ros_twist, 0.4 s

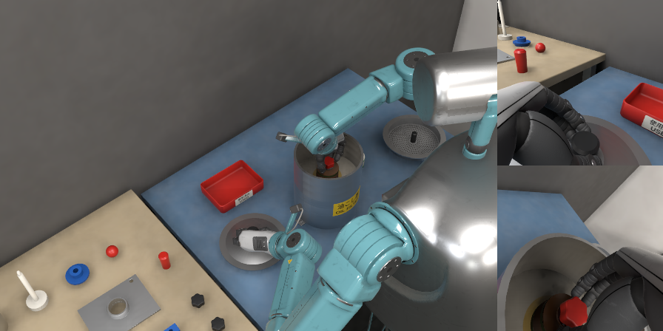R 441 4 175, -1 0 -100, 36 -93 -1, 37, tips 15 21 124, 21 73 126, 4 73 125. L 456 236 47, 62 -35 -71, -49 -87 0, 23, tips 15 -28 124, 21 -66 125, 4 -65 124. Base. Camera -305 686 1283, 58 -34 -74, -57 -82 -6

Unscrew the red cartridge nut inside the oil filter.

right_twist: {linear: {x: 0.000, y: 0.000, z: 0.000}, angular: {x: 0.00, y: 0.00, z: 0.00}}
right_gripper: {position: 0.026}
right_thumb: {thumb_x: 0.001, thumb_y: 0.013, thumb_z: 0.000}
right_index: {index_x: 0.000, index_y: -0.015, index_z: 0.000}
right_middle: {middle_x: 0.002, middle_y: -0.013, middle_z: 0.000}
left_twist: {linear: {x: 0.000, y: 0.000, z: 0.000}, angular: {x: 0.00, y: 0.00, z: 0.00}}
left_gripper: {position: 0.009}
left_thumb: {thumb_x: 0.000, thumb_y: 0.000, thumb_z: 0.000}
left_index: {index_x: 0.000, index_y: 0.000, index_z: 0.000}
left_middle: {middle_x: 0.000, middle_y: 0.000, middle_z: 0.000}
cmd_vel: {linear: {x: 0.000, y: 0.000}, angular: {z: 0.000}}
